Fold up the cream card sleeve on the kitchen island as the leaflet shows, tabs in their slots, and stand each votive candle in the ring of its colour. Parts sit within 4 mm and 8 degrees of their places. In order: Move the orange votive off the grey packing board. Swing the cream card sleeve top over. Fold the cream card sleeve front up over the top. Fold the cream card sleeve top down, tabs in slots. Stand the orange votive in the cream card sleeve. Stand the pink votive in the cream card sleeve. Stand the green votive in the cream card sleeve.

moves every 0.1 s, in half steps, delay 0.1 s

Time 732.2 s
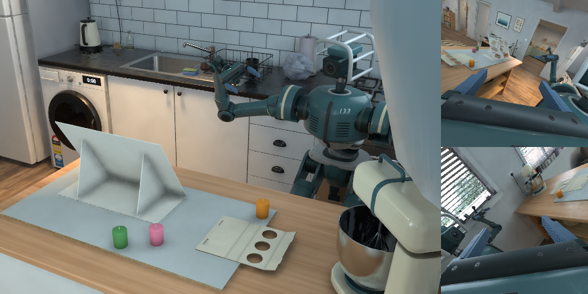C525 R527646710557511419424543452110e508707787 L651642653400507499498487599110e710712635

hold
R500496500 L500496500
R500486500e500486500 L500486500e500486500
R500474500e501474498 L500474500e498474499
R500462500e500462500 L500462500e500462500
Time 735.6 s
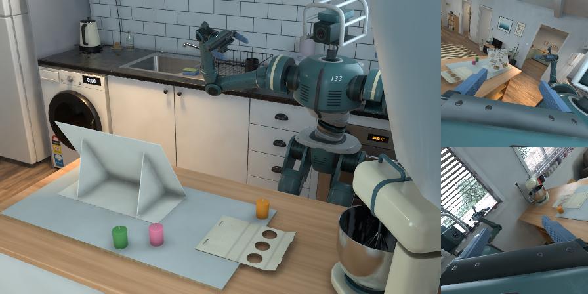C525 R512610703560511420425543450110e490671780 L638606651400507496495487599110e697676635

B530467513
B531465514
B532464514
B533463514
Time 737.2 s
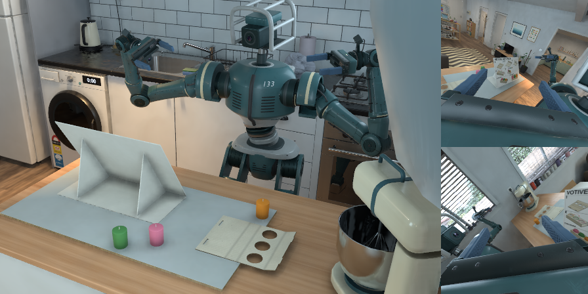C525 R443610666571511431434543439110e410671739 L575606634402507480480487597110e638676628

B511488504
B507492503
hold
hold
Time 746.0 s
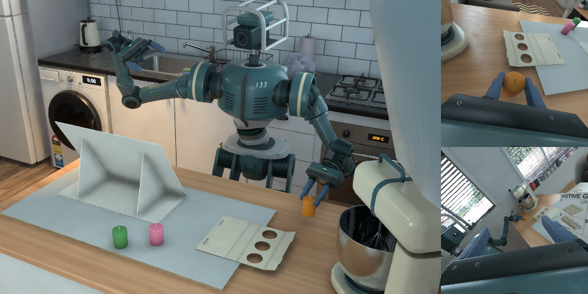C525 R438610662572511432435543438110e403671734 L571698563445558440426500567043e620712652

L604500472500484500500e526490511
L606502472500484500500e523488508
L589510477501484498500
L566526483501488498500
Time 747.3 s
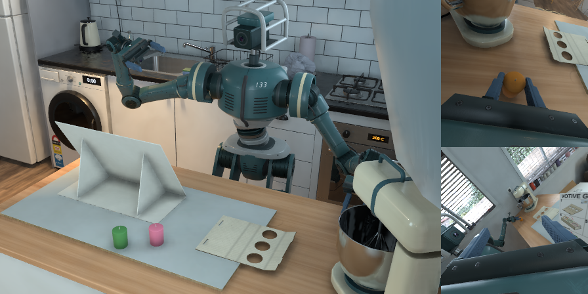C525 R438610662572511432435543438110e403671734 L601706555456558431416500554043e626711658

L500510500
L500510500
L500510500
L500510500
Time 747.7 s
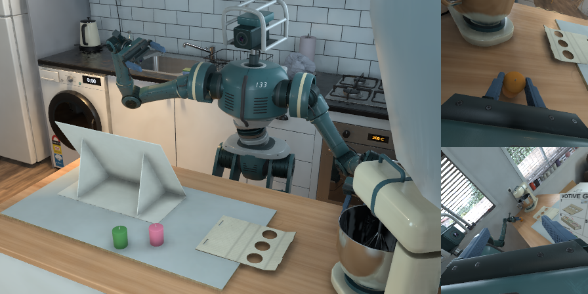C525 R438610662572511432435543438110e403671734 L601708555456558431416500554043e626712659

L500510500
L500500500500500500500
hold
hold
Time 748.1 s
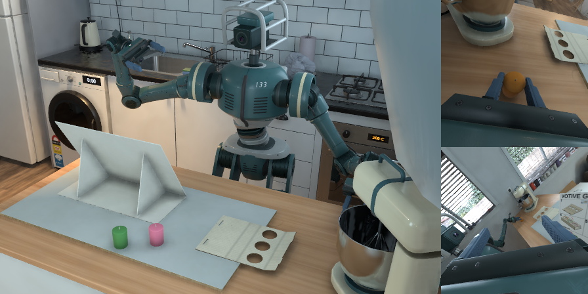C525 R438610662572511432435543438110e403671734 L601708555456557431416500554043e625712659

hold
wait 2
L500500500500500500519
hold
hold
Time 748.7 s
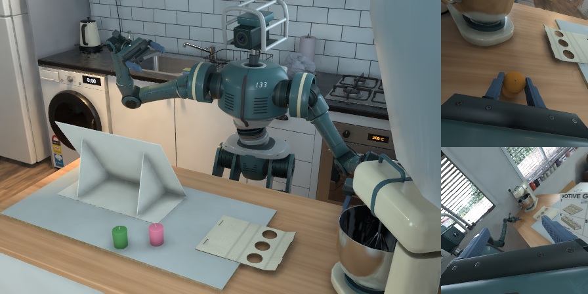C525 R438610662572511432435543438110e403671734 L601708555456557431416500554043e626712659

hold
hold
L504484506
L508466513501500498497
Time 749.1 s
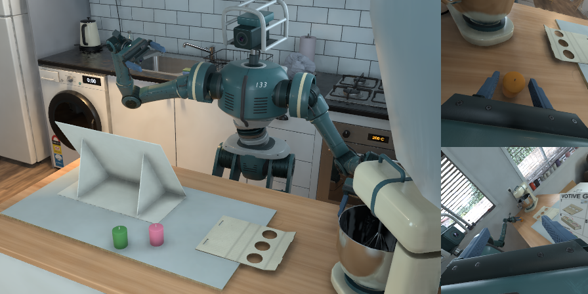C525 R438610662572511432435543438110e402671734 L601708555456557431416500554062e626712659

L493448514504500495500
L467438509509500493492
L437444497512500490500
L414458484514498486494e493462421
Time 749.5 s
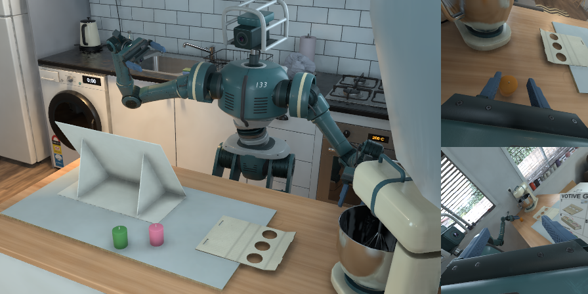C525 R438610662572511432435543438110e403671735 L599698557458561433416501554052e629708656

L404470476512500485500e473466416
L401480473509502488494e460472422
L400496470504506495500e450488437
L396508469499508502495e442502454
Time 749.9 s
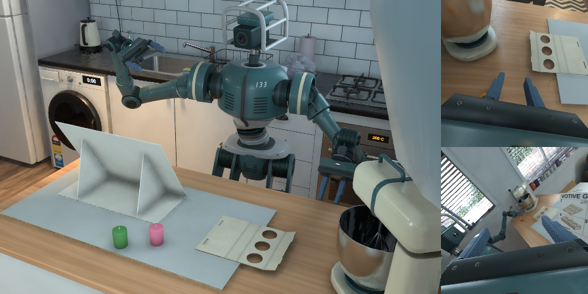C525 R438610662572511432435543438110e403671734 L581691553465570438416505554041e624700638

L395518466494510506500e439512469
L398526463490512509494e439518480
L398532463490514511500e439520486
L398532463490514511492
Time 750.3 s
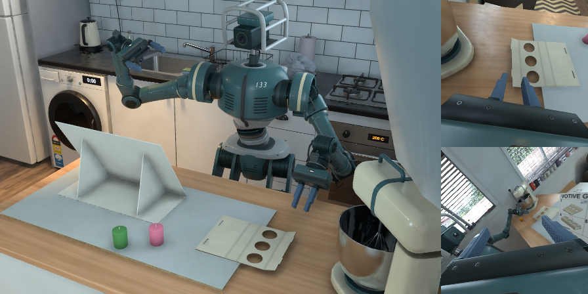C525 R438610662572511432435543438110e402671735 L556694545459568439420504560028e611701630

L403534463490514511500
L410536461491514512489
L434540459497512509500
L463540461502510507500
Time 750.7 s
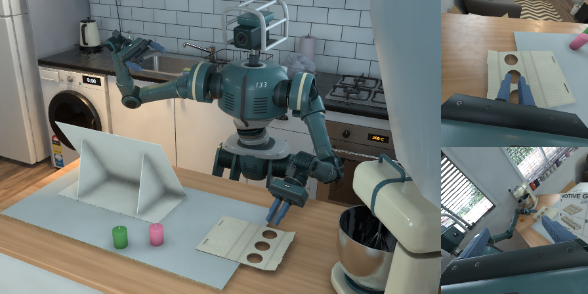C525 R438610662572511432435543438110e402671735 L535701537447560440426503567012e599703627

L486526474
L497512490
L500504500
hold
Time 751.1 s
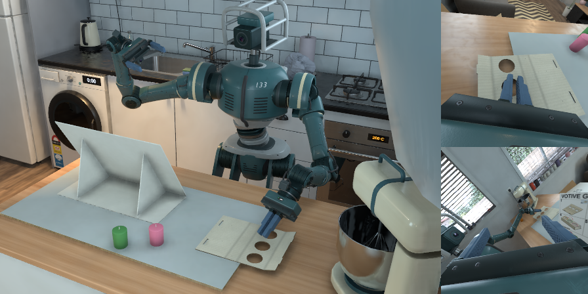C525 R438610662572511432435543438110e402671734 L530707531443559443429500571009e594702624

L500502500
L500514500
L501530498
L501534498
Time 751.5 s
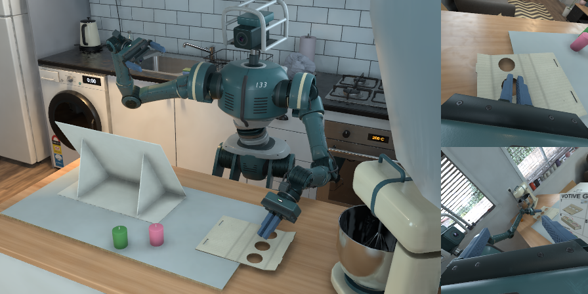C525 R438610662572511432435543438110e402671735 L530709532443559443429500570009e594703625

L501530498499500502504
L500524500
L500522500500500500522
L500514500
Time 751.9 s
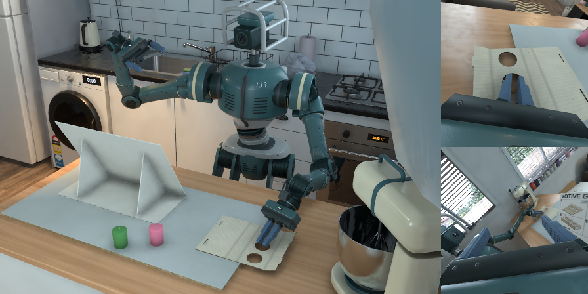C525 R438610662572511432435543438110e402671734 L530715531443559443429500571017e594704627

hold
hold
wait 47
L497498501500502500500e494502500
L495492502500504500500e494500498
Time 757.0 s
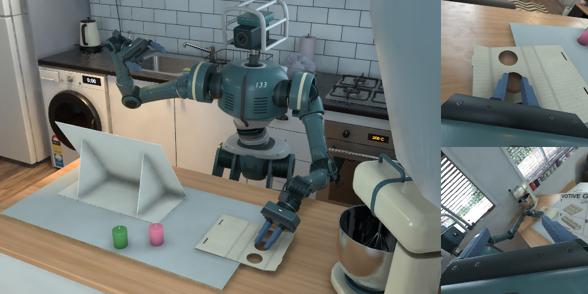C525 R438610662572511432435543438110e402671735 L530716531443559443429500571027e594705627

L489490507500512500500e498494495
L483492513498520499500
L477498517500526500500
L471498521500532500500
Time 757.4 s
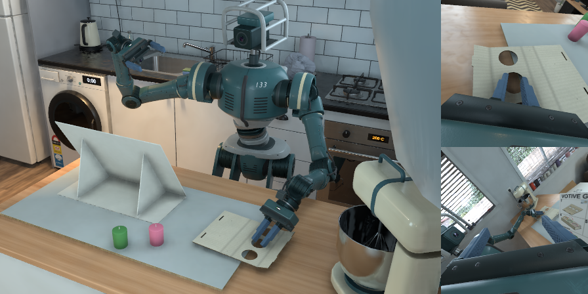C525 R438610662572511432435543438110e402671734 L527715533437559449437500578027e593704626

L468498524500536500500
L466500528500536500500
L465500528499536502500
L465500528502536501500
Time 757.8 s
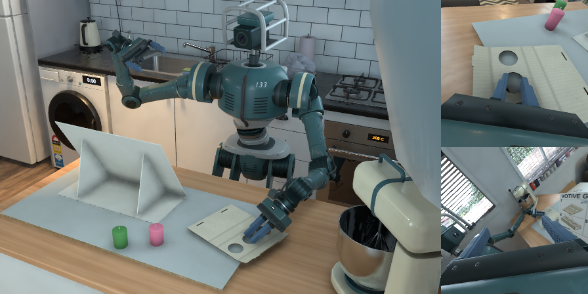C525 R438610662572511432435543438110e403671734 L520715539426559467460500592027e592701623

L464498529502536501500
L464498529500536500500
L466502528500532500500
L470504525500528500500
